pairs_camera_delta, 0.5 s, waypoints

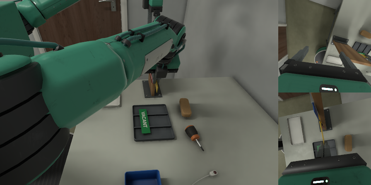R 60 -46 589, -4 48 88, 100 -4 7, 1. L 59 -297 738, -2 78 62, 16 61 -77, 110. Camera 473, 1 -78 -62

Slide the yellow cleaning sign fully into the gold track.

R: position x=+3 y=+1 z=+1 rotation rx=-2.8 ry=+0.1 rz=-0.1 grip=-1 | L: position x=+0 y=+0 z=+0
